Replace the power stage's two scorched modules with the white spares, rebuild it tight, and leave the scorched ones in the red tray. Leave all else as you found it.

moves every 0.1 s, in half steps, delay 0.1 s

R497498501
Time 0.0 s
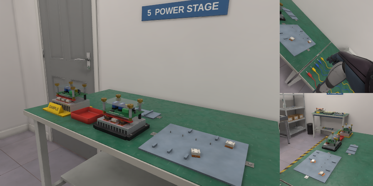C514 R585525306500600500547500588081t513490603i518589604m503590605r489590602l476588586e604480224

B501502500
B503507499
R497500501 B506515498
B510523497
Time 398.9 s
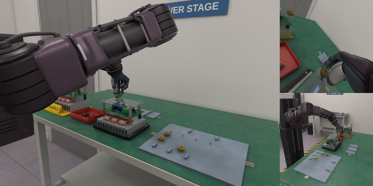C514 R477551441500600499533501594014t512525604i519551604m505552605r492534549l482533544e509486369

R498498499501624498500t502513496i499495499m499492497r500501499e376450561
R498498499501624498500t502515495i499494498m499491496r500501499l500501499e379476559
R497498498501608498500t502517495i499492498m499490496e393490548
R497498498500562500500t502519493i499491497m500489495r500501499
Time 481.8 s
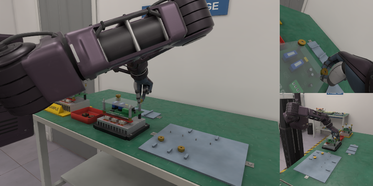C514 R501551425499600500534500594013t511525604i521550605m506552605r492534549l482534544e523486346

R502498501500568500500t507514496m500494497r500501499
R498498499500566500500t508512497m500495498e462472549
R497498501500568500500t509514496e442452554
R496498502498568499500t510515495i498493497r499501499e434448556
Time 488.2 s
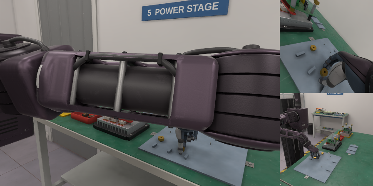C514 R535577379500600500531500595026t512520605i520558606m505558606r491534555l482533550e528512293

Rt500506500i500495500m500494500
Rt500503499i500498499m500498499
Rt500508498i500496499m500496499r500500499l501500499
Rt501513496i499494498m500495497r500500497l501500498
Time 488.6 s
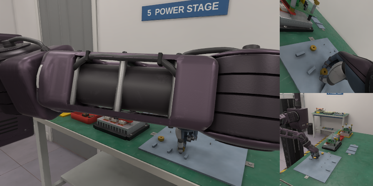C514 R535577379500600500531500595017t513524605i520553605m505554605r491534555l482533550e528512293

Rm500494497
Rt501512496i499494498m500493497l501500498
Rt501512496r500500498l501500498
Ri499494498r500500498
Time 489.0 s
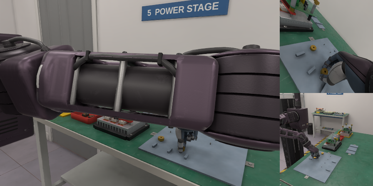C514 R535577379500600500531500595014t513526604i520552605m506553605r492534552l483533547e528512293

Rt501513496r500500498l500500498
Ri499493498r500500498l500500498
Rr500500498
R499488502r500501498l500501498
R497470501
R489452507
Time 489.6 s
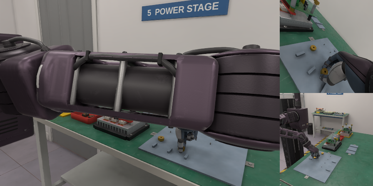C514 R535576379500600500531500595014t513526604i520552605m506553605r492534549l482533544e528512292

R471444518
R450442533500502500500t502514496r500501499l500501499
R430440547
R419438554500504500500
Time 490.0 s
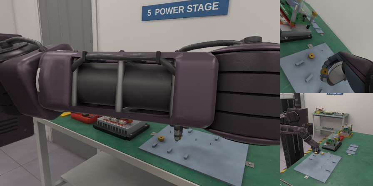C514 R531566382500600500532500595014t513526604i520552605m506553605r492535548l482534543e528510294

R415438557
R415438557500504500500
R414440556
R416442555500504500500
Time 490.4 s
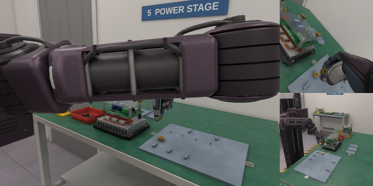C514 R515554392500600500534500594014t513526604i520552605m506553605r492535548l482535543e531503307

R424448550
R429460546500502500500e487454581
R429478546500502500500e483460583
R420490553e475462597
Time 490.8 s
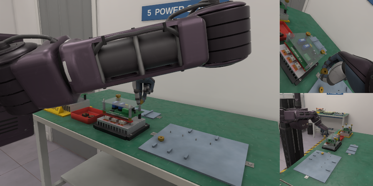C514 R500544402500600500536500593014t513526604i520552605m506553605r492535548l482535543e530494324

R409498560502502501500e459452608
R404500564502504501500e443442613
R406500561e432444606
R415504554500502500500e438468593
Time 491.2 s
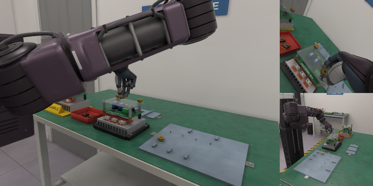C514 R483543414500600500538500593014t513526604i520552605m506553605r492535548l482535543e522484345

R427514545500502500500e446486580
R440516539e448486564
R454516531e454482547
R468508518
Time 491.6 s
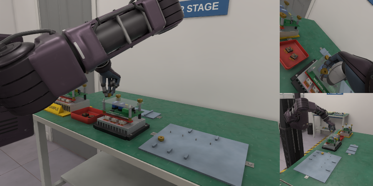C514 R469545423500600500539500592014t513526604i520552605m506553605r492535548l482535543e511479362

R483504509
hold
hold
hold
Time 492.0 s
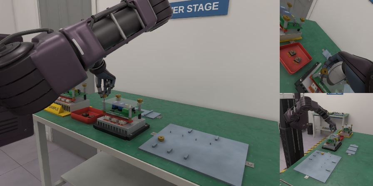C514 R465547426500600500539500592014t513526604i520552605m506553605r492535548l482535543e507478366

hold
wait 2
R499500497
hold
hold
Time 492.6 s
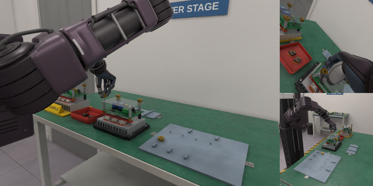C514 R465547426500600500539500592014t513526604i520552605m506553605r492535548l482535543e507478366

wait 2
R495500501500502500500
R492500502
R492502502
R495504501
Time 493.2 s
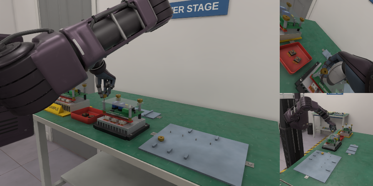C514 R465547426500600500540500592014t513526604i520552605m506553605r492535548l482535543e506478366

hold
R498504499
R498504499
R498504499
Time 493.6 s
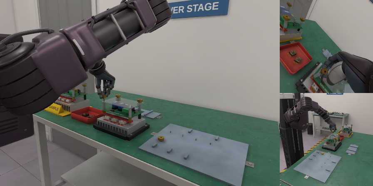C514 R464547426500600500540500592014t513526604i520552605m506553605r492535548l482535543e506478367

R497504501
R497506501
R497500501
hold
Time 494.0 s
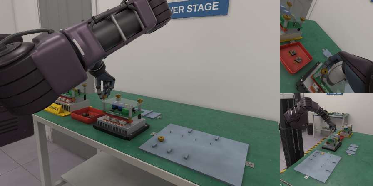C514 R464548426500600500540500592014t513526604i520552605m506553605r492535548l482535543e506479367

hold
hold
hold
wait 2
R499500502
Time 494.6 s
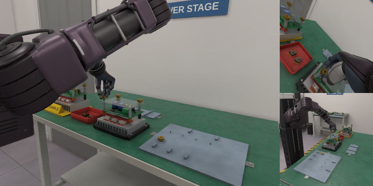C514 R464548426500600500540500592014t513526604i520552605m506553605r492535548l482535543e506479367

R496500502
hold
R494500499
R496500495
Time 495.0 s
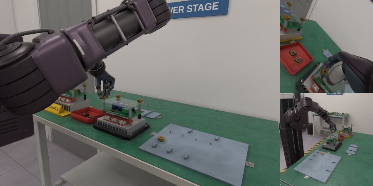C514 R464548426500600500540500592014t513526604i520552605m506553605r492535548l482535543e506479367

hold
R499498495
R500498496
R501500498
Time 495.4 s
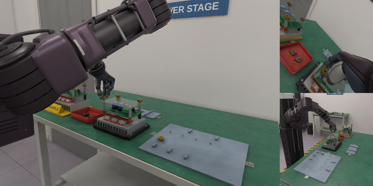C514 R464548426500600500540500592014t513527604i520553605m506554605r492535548l482535543e506479367

hold
R499500502
hold
R496500502
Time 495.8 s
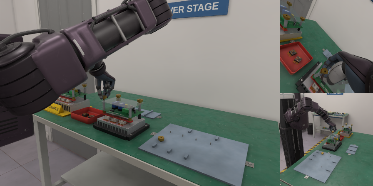C514 R464548426500600500540500592014t513527604i520553605m506554605r492535548l482535543e507479367

R496500500
hold
hold
R498498499
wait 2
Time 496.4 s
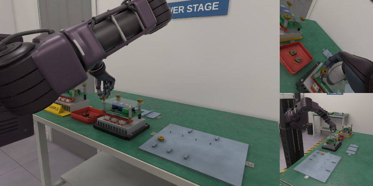C514 R464548426500600500540500592014t513527604i520553605m506554605r492535548l482535543e506479367

hold
R498502499
R498506499
R498508499t500513496m499493498r499501499
hold
R496502500
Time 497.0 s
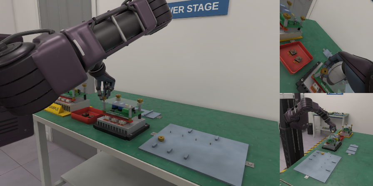C514 R464549426500600500540500592014t513527604i520553605m506554605r492536547l482535543e507480367

hold
R498500499
hold
hold
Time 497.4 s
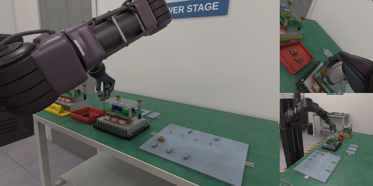C514 R464550426500600500540500592014t513527604i520553605m505554605r491536547l482535543e506480368

R498500499
R501500498500508500500
R501500498498542499500e459472522
R501500498498582499500e407440540
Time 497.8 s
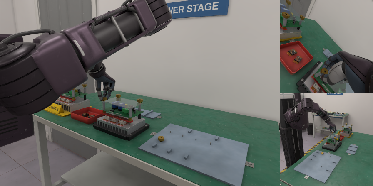C514 R464550426500600500543500590014t513527604i520553605m505554605r491536547l482535543e506480368

R499500497498608499500e369424545
R501498498501616498500
R501498498501616498500e411492545
R502498497500608500500e418498537
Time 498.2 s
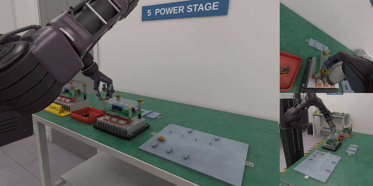C514 R464550426500600500591500541014t513526604i520553605m505554605r491536547l482535543e487470376

R500498496500570500500
R500498496501530498500
R500498496
R500498496498500499500
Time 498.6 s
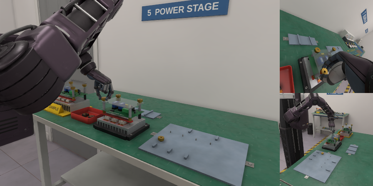C514 R464550426500600500600500500014t513526604i520552605m505553605r491536547l482535543e476470381

hold
hold
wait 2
R499498497500500500500
hold
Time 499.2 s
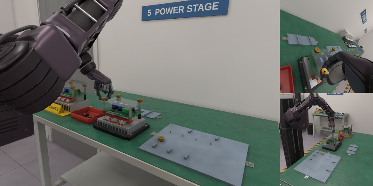C514 R464550426500600500600500500014t513526604i520552605m505553605r491536547l482535543e475470381

hold
hold
Rt500508498i499496499m500496499
R499498497500492500500t500501500i500499500m500499500
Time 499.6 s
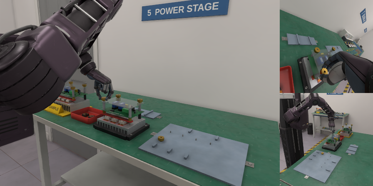C514 R464550426500600500600500499014t513526604i520552605m505553605r491536547l482535543e475470381

R500500496500456500500t500498500i500502500m500502500e535500488
R499500497500416500500t500497500i500504500m500504500e565500473
R501500498500390500500t500496500i500504500m500505500e567484458
R500498500500384500500i500503500
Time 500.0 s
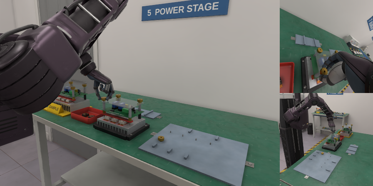C514 R465550426500600500597500524019t514523605i520555605m505555606r491536547l482535543e481470379

R497498498499384502500t500498500r500499503l500500502e594510447
R497500498499386502500t499499500i500501500l500499503e625554446
R500500500499386502500i500501500r500498506l501498505
R502500501502388501500r500500503l500499503
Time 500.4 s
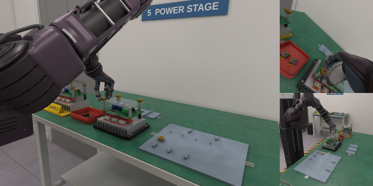C514 R464550426500600499551501586025t513520605i520558605m505559606r491535549l482534544e499472369

R498498499502392501500r500500503l500500503
R497500498500400500500l500500502
R497500501500408500500r500500502
R498498503502414501500l501500501e534546485
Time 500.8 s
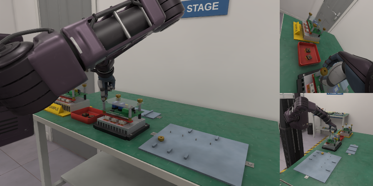C514 R465550426501600499481501598026t513520605i520558605m505559606r491535553l482533548e512478359

R498498503502418501500l501500501e546590493
R499500502500410500500r500499501e545628506
R500502500498398499500t500504500i500497500m500497500
R498500499500386500500t500506500i500495500m500494500
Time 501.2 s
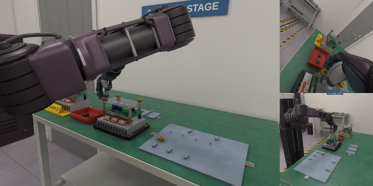C514 R465550426500600500431501573026t513520605i520558605m505559606r491534555l482533550e520493358

R496500500502384501500t500506500i500494500m500494500
R494498499502414501500t500504499i500498499m500498499
R497500498500454500500t501510497i499496499m500496498r500500499l500500499
R499498497501516498500t501517493i499493497m500493496r500500497l500500498
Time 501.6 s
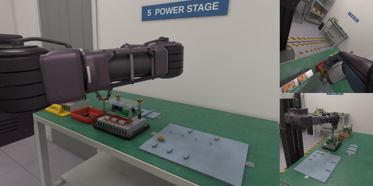C514 R465550426499600500401499510017t513524605i520554605m505554606r491534555l482533550e516508367

R498500499499570497500t501518493i499492497e527470458
R498498499501604498500t500512496i499495499m500495498r500500498l501500498
R496498500500614500500m500494498r500500498l501501498e519422448
R496498500502608501500t502513496i498494498m500492497r500500498e498404464
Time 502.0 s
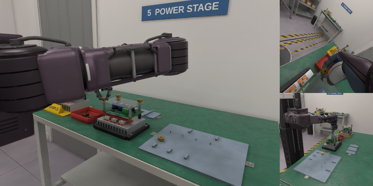C514 R465550426501600499409501542014t513527604i520553605m505554605r491534552l482533548e520503362

R497498501502598501500t502516494i498492497m500491496r500500498l500500498
R498498499500592500500t502517494r500500498l500500498e479438497
R498498499499596502500r500500498e480474514
R498498499500606500500r500501498l500501498
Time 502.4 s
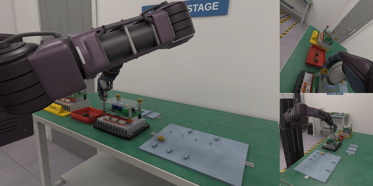C514 R465550426501600500449500586014t513527604i520552605m505554605r491534550l482533546e518487357

R499498502500614500500
R497498501501616498500e434464561
R497498501500616500500e405436562
R497498501501616498500i499491497r500501499l500501499e375412558
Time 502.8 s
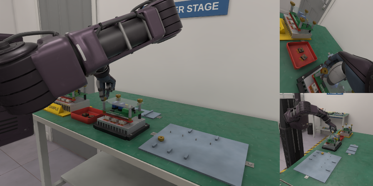C514 R464550426500600499526501596014t513527604i520553605m505554605r492535548l482534543e511484365

R500498500501616498500t501510497i499494498m499494498e361416550
R500498500501616498500
R500498500501616498500r500501499e411494545
R501500498500608500500t501510497i499496499m500496499e419498536
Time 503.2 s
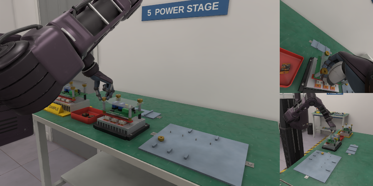C514 R464550426500600500587500549014t513527604i520553605m505554605r492535547l481535543e486470376

R501498498500572500500t500503499i500499500m500499500e435492520
R499498497500526500500t500499500i500502500m500502500r500499501
R500500496500462500500t500497500i500503500m500503500e537504489
R501498498500412500500t500497500i500504500m500503500e576506473
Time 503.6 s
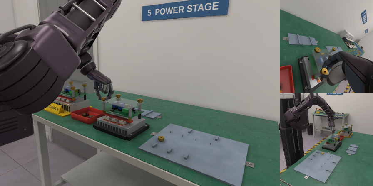C514 R464550426500600500600500501016t513525604i520553605m505554605r492536547l481535542e475469381

R501500498502384501500e586496456
R498500499502376501500i500501500
R497498498499374502500e600514441
R497498498499376502500t500499500r500500502l500499501
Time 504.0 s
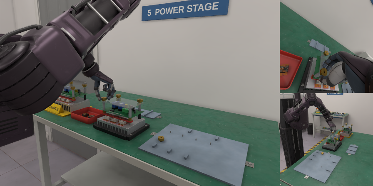C514 R465550426500600500578500563023t513522604i520557605m505557605r492535548l481535542e489469374

R500500500500376500500i500501500m501501500l501498504
R498500499500380500500r500499505l500499503
R498500499500396500500t500499500r500499503l500499504e547514456
R497500501501412503500l500499503
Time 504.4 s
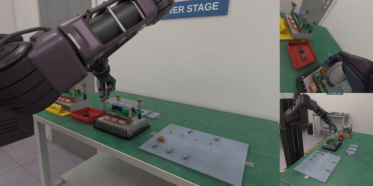C514 R465550426500600499515501599024t513521604i520557605m505558605r492535550l482534545e508475362

R499498502501422503500r500500502l501499503e525518482
R498498503502424501500e544562489
R498498503503422499500e556606496
R499502502500420500500r500500502l500500501e550630506
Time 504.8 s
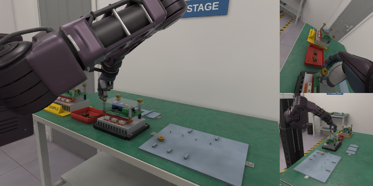C514 R465550426500600499457501590025t513521604i520558605m506558605r492534553l482533549e514480358

R498502499500408500500e527628521
R498500499500394500500m500499500
R497500498500380500500t500504500i499496500m500495500
R496498500500376500500e449538574
